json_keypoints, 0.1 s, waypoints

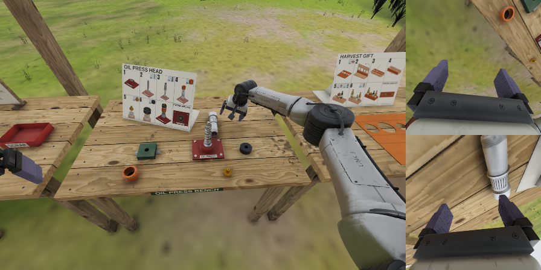R 642 -566 877, 31 3 -95, 74 62 26, 94. L 552 160 1127, 7 -8 -99, -7 -99 8, 94. Base. Head -38 47. Camera 223 -50 1407, 54 -42 -73, -62 -79 0
{"right": {"points": [605.0, -568.8, 991.1, 599.6, -600.6, 862.2, 684.3, -530.6, 891.7]}, "left": {"points": [543.5, 169.2, 1246.1, 548.3, 102.8, 1131.1, 555.9, 216.2, 1122.5]}, "base": [0.0, 0.0, 0.000], "head": [-0.666, 0.815]}

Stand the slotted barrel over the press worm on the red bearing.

{"right": {"points": [604.9, -567.5, 991.5, 599.6, -599.1, 862.7, 684.0, -528.8, 892.1]}, "left": {"points": [543.3, 169.7, 1246.2, 548.2, 103.4, 1131.2, 555.8, 216.8, 1122.6]}, "base": [0.9, 0.0, 0.047], "head": [-0.655, 0.818]}
